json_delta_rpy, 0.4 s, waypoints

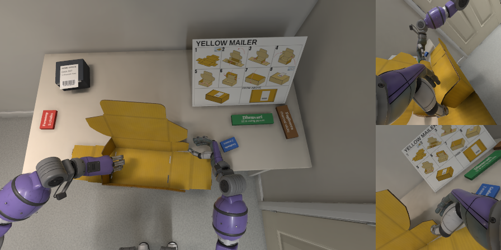R 572 -223 865, 32 85 -42, 86 -45 -25, 32, tips 15 23 124, 21 70 125, 4 71 125, -12 71 121. L 497 96 866, 30 -1 -95, -5 100 -3, 59, tips 15 -10 125, 21 -84 126, 4 -84 126, -13 -85 121. Base. Camera 369 -189 1721, 32 -1 -95, 0 -100 1

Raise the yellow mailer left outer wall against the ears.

{"right": {"position": {"x": 3.3, "y": 33.3, "z": -13.5}, "rotation": {"roll": -0.1, "pitch": 0.0, "yaw": 0.0}, "grip": 0.24, "thumb": {"thumb_x": 0.1, "thumb_y": 6.4, "thumb_z": -0.5}, "index": {"index_x": 0.0, "index_y": -5.5, "index_z": -0.5}, "middle": {"middle_x": 0.0, "middle_y": -3.5, "middle_z": 0.0}, "ring": {"ring_x": 0.0, "ring_y": -4.9, "ring_z": 0.0}}, "left": {"position": {"x": 0.1, "y": 0.1, "z": -0.2}, "thumb": {"thumb_x": 0.0, "thumb_y": 0.1, "thumb_z": 0.0}, "index": {"index_x": 0.0, "index_y": -0.2, "index_z": 0.0}, "middle": {"middle_x": 0.0, "middle_y": -0.1, "middle_z": 0.0}, "ring": {"ring_x": 0.0, "ring_y": -0.2, "ring_z": 0.0}}, "base": {"forward": 0.0, "left": -0.1, "turn_left": 0.0}}
